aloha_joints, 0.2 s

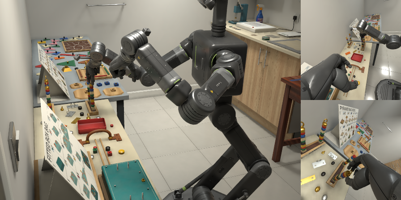R joints 55 -1 -11 72 -32 -115 65, 590 -257 192, 0 0 -100, 28 -96 0, 24, tips 15 28 124, 24 66 125, 6 68 125, -10 43 56, -22 41 52. L joints 74 52 -39 99 103 -91 15, 431 203 374, -27 -28 -92, -76 65 2, 29, tips 15 -16 124, 15 -78 125, 6 -44 74, -10 -41 66, -22 -39 59. Torso joints 345. Base. Camera 525 1438 826, -14 -90 -41, -99 15 1
[1.298, 0.910, -0.673, 1.733, 1.798, -1.593, 0.255, 0.30, 0.015, -0.016, 0.124, 0.015, -0.078, 0.125, 0.006, -0.044, 0.074, -0.010, -0.041, 0.066, -0.022, -0.039, 0.059, 0.957, -0.014, -0.186, 1.250, -0.555, -2.012, 1.135, 0.25, 0.015, 0.028, 0.124, 0.024, 0.066, 0.125, 0.006, 0.068, 0.125, -0.010, 0.043, 0.056, -0.022, 0.041, 0.052, 0.345, 0.000, 0.000, 0.000]

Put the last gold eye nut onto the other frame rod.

[1.296, 0.911, -0.673, 1.733, 1.799, -1.592, 0.253, 0.31, 0.015, -0.016, 0.124, 0.015, -0.077, 0.125, 0.006, -0.043, 0.074, -0.010, -0.041, 0.065, -0.021, -0.039, 0.059, 1.036, -0.116, -0.077, 1.225, -0.716, -2.018, 1.020, 0.44, 0.015, 0.019, 0.124, 0.024, 0.076, 0.125, 0.006, 0.076, 0.125, -0.010, 0.041, 0.061, -0.021, 0.041, 0.055, 0.345, 0.000, 0.000, 0.000]
